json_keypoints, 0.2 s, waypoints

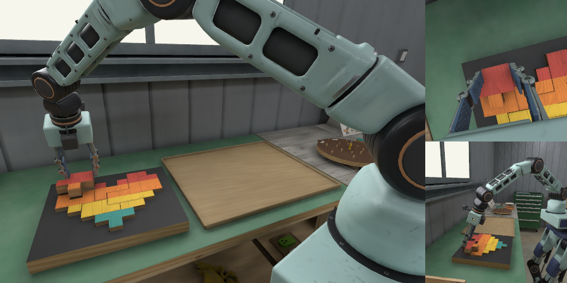R 690 247 90, 33 -9 -94, -28 -96 0, 58. Camera -15 362 438, 70 -60 -37, -64 -77 3
{"arm": {"points": [650.1, 258.2, 202.9, 701.1, 284.4, 90.4, 679.5, 209.3, 90.3]}}

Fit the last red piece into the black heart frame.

{"arm": {"points": [649.9, 257.2, 199.9, 699.6, 278.8, 87.5, 680.6, 213.1, 87.3]}}
